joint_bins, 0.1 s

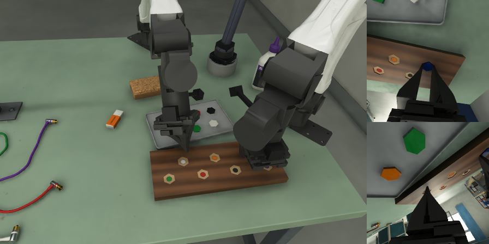R joints 54 40 76 28 89 28, 360 158 29, 32 49 -81, -50 82 29, 0. L joints 1 -5 131 53 91 54, 269 264 28, 2 2 -100, -80 60 0, 22. Camera 650 377 492, -54 -44 -72, -67 74 4

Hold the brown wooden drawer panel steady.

128 128 128 128 128 128 0 129 128 128 128 129 129 68
